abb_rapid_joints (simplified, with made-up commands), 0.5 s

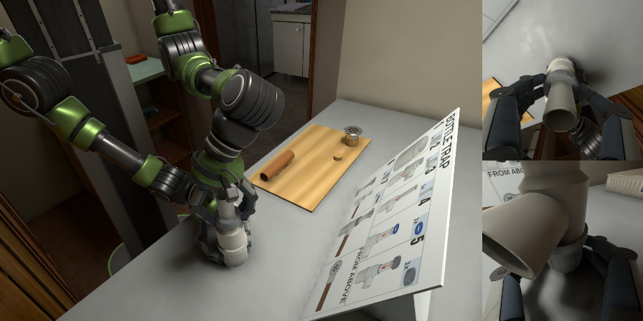R joints -51 17 28 -153 -35 -97, 528 108 25, 95 -10 -30, -10 -99 -1, 49, tips 0 -33 145, 12 33 146, -12 33 146. L joints -6 14 83 40 -103 86, 534 104 138, 0 0 -100, -31 -95 0, 46, tips 0 30 145, 12 -32 147, -12 -33 146. Torso joints 768. Base. Camera 890 -50 544, -70 40 -59, 55 83 -10
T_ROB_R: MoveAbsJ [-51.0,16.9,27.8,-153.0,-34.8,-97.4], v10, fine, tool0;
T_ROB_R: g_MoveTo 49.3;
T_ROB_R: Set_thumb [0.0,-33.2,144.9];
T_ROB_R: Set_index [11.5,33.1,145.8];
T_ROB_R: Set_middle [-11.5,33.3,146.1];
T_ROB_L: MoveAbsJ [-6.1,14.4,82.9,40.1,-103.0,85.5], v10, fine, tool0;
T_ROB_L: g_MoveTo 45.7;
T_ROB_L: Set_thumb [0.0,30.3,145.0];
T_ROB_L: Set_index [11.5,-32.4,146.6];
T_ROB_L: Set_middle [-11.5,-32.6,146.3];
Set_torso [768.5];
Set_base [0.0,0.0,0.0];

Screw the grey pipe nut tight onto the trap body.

T_ROB_R: MoveAbsJ [-50.9,17.0,27.6,-153.1,-34.8,-97.3], v10, fine, tool0;
T_ROB_R: g_MoveTo 34.7;
T_ROB_R: Set_thumb [0.0,-1.0,133.3];
T_ROB_R: Set_index [11.5,6.4,137.8];
T_ROB_R: Set_middle [-11.5,6.5,138.7];
T_ROB_L: MoveAbsJ [-10.6,3.2,97.2,19.1,-65.1,149.3], v200, fine, tool0;
T_ROB_L: g_MoveTo 51.6;
T_ROB_L: Set_thumb [0.0,34.6,145.0];
T_ROB_L: Set_index [11.5,-35.4,146.6];
T_ROB_L: Set_middle [-11.5,-34.0,146.4];
Set_base [0.2,0.1,0.0];
